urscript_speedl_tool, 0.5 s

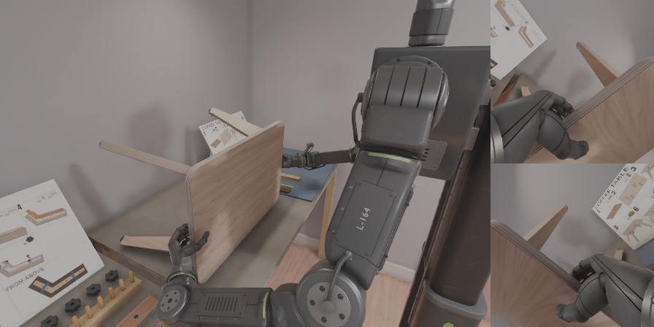R 130 422 1001, -50 -9 -86, -87 -2 50, 44, tips 13 11 104, 18 68 105, 3 68 105, -10 68 102, -23 70 92. L -128 422 552, 50 -11 86, 87 3 -50, 44, tips 13 -11 104, 18 -67 105, 3 -68 105, -10 -69 102, -23 -70 91. Base. Camera 605, 0 39 92, 100 1 0

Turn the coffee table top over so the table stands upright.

speedl(in_tool([0.000, 0.000, 0.000, 0.00, 0.00, 0.00]), a=5) # right
rq_move(170) # right
set_thumb([0.000, 0.017, 0.000]) # right
set_index([0.000, -0.020, 0.000]) # right
set_middle([0.000, -0.019, -0.001]) # right
set_ring([0.000, -0.019, 0.000]) # right
set_little([0.001, -0.015, 0.001]) # right
speedl(in_tool([0.000, 0.000, 0.000, 0.00, 0.00, 0.00]), a=5) # left
rq_move(168) # left
set_thumb([0.000, -0.015, 0.000]) # left
set_index([0.000, 0.022, -0.002]) # left
set_middle([0.000, 0.017, 0.000]) # left
set_ring([0.000, 0.020, 0.000]) # left
set_little([0.000, 0.026, 0.000]) # left
set_base([0.000, 0.000, 0.000])
